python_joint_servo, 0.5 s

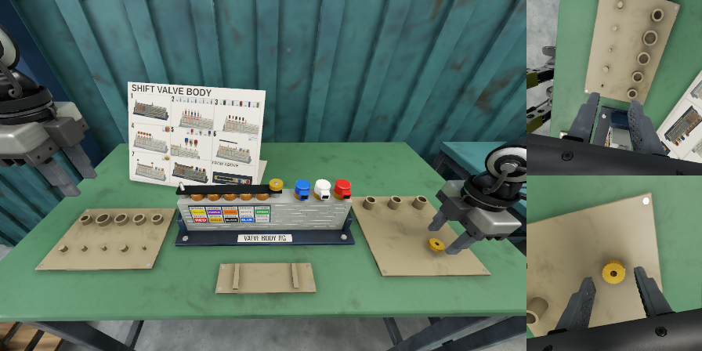R joints 116 94 -126 114 -95 82 -62, 325 -439 50, 0 0 -100, -99 13 0, 48. L joints 119 56 -109 102 -74 92 -53, 436 275 203, 0 1 -100, 99 -12 0, 36. Torso joints 438. Base. Head -8 40. Camera 124 -11 441, 76 -10 -64, -13 -99 0
right.servo_j([2.029, 1.639, -2.191, 1.982, -1.665, 1.437, -1.087])
right.gripper.move(0.048)
left.servo_j([2.079, 0.972, -1.904, 1.774, -1.287, 1.609, -0.929])
left.gripper.move(0.036)
torso.move(0.438)
base.move(0.000, 0.000, 0.000)
head.move(-0.135, 0.696)

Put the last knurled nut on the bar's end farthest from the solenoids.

right.servo_j([1.973, 1.616, -2.228, 1.962, -1.688, 1.345, -1.079])
